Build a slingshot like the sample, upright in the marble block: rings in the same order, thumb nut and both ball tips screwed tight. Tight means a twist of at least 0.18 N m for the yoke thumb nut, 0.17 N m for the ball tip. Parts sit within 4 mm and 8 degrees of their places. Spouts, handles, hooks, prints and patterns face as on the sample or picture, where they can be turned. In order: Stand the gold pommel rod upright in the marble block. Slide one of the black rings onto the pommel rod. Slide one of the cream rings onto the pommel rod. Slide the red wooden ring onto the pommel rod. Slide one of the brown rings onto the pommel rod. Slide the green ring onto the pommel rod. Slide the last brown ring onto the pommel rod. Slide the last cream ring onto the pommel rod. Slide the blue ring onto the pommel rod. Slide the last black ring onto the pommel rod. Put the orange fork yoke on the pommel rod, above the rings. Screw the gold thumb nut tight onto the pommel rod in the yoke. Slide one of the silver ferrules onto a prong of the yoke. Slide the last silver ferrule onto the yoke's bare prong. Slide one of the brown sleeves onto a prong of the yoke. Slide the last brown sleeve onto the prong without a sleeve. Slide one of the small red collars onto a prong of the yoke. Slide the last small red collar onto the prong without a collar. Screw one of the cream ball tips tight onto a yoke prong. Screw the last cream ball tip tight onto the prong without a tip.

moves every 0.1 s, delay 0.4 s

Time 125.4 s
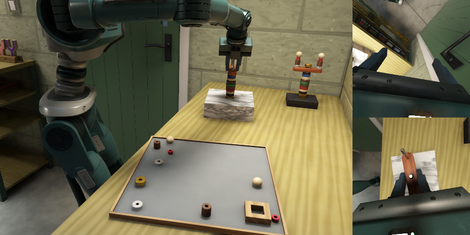C524 R552570518507587549599499487027e507511430 L485538600501600500489500599110e419487635

R500500500500500500500
hold
hold
hold
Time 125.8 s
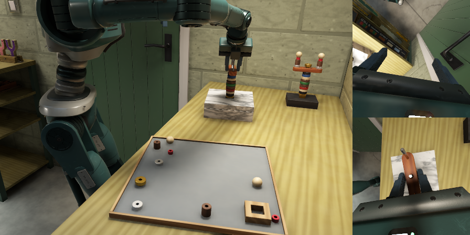C524 R552570518507587549599499487035e507511430 L485538600501600500489500599110e419488635

R499491493
R498483483499499500500
R498484466497495500500e492489477
R498492453496492501500e489492471
R498501447496490501500e488500469
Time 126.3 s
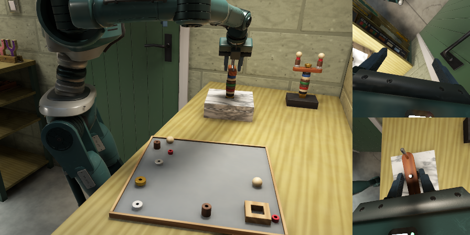C524 R552570518507587549599499487038e507511430 L485538600501600500489500599110e419488635

R498507446495489500500
R496511446494489500500
R495513446494489500500
R493514447494489500500
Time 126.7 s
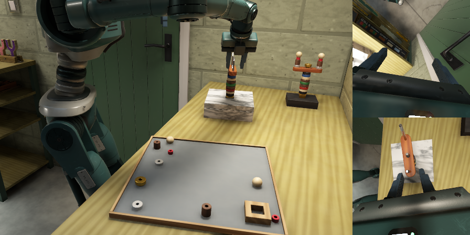C524 R551565502503589546600499495038e504507421 L485538600501600500489500599110e418488635

R491514446494488500500
R488514448494488499500
R485514449494488498500e481500476
R482515449493487498500
